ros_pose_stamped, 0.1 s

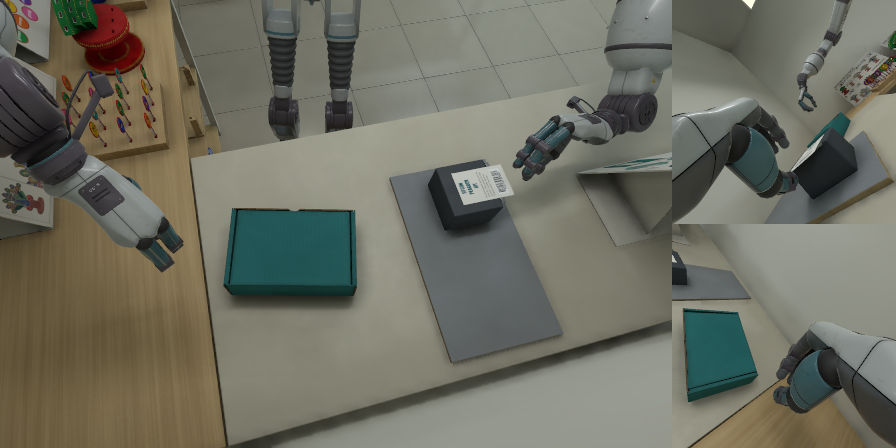R 760 -181 1047, -1 0 -100, 68 74 0, 13, tips 22 41 153, 30 75 155, 6 75 155. L 521 485 933, 56 -60 -57, -17 59 -79, 42, tips 22 -27 153, 30 -89 155, 5 -90 154. Base. Camera 977 76 1633, -40 2 -92, -4 100 4
right_pose: {position: {x: 0.7595, y: -0.1805, z: 1.0472}, orientation: {x: -0.364, y: -0.932, z: 0.000, w: 0.005}}
right_gripper: {position: 0.0133}
right_thumb: {thumb_x: 0.0217, thumb_y: 0.0411, thumb_z: 0.1534}
right_index: {index_x: 0.0297, index_y: 0.0746, index_z: 0.1549}
right_middle: {middle_x: 0.0060, middle_y: 0.0749, middle_z: 0.1549}
left_pose: {position: {x: 0.5207, y: 0.4850, z: 0.9330}, orientation: {x: -0.205, y: 0.861, z: -0.405, w: 0.231}}
left_gripper: {position: 0.0424}
left_thumb: {thumb_x: 0.0218, thumb_y: -0.0267, thumb_z: 0.1535}
left_index: {index_x: 0.0300, index_y: -0.0889, index_z: 0.1546}
left_middle: {middle_x: 0.0054, middle_y: -0.0899, middle_z: 0.1543}
base: {forward: 0.0000, left: 0.0000, turn_left: 0.000}

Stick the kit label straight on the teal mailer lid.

right_pose: {position: {x: 0.7594, y: -0.1814, z: 1.0478}, orientation: {x: -0.364, y: -0.932, z: 0.000, w: 0.005}}
right_gripper: {position: 0.0126}
right_thumb: {thumb_x: 0.0218, thumb_y: 0.0411, thumb_z: 0.1534}
right_index: {index_x: 0.0297, index_y: 0.0748, index_z: 0.1548}
right_middle: {middle_x: 0.0060, middle_y: 0.0747, middle_z: 0.1544}
left_pose: {position: {x: 0.5205, y: 0.4839, z: 0.9305}, orientation: {x: -0.206, y: 0.862, z: -0.401, w: 0.231}}
left_gripper: {position: 0.0426}
left_thumb: {thumb_x: 0.0216, thumb_y: -0.0268, thumb_z: 0.1534}
left_middle: {middle_x: 0.0054, middle_y: -0.0898, middle_z: 0.1543}
base: {forward: -0.0001, left: 0.0000, turn_left: 0.000}
